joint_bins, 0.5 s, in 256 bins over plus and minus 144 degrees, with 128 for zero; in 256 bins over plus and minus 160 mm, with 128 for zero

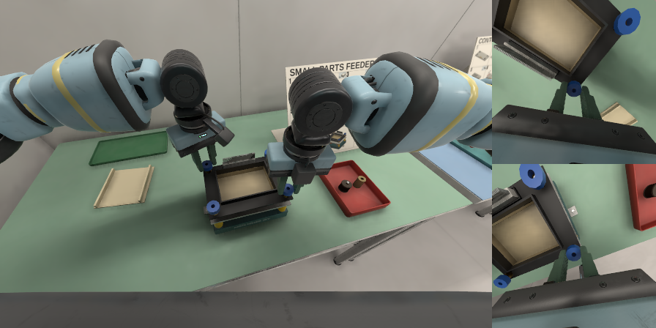R joints 121 32 -88 119 98 -92 84, 396 -97 1008, 0 0 -100, 6 -100 0, 25. L joints 121 29 -89 104 96 -93 -69, 470 100 1010, 1 0 -100, -59 81 -1, 26. Torso joints 429. Base. Head 0 49. Camera 180 0 1336, 66 0 -75, 0 -100 0

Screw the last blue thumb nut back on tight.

130 128 125 128 129 130 183 32 126 128 130 128 127 127 73 32 128 128 128 128 128 128
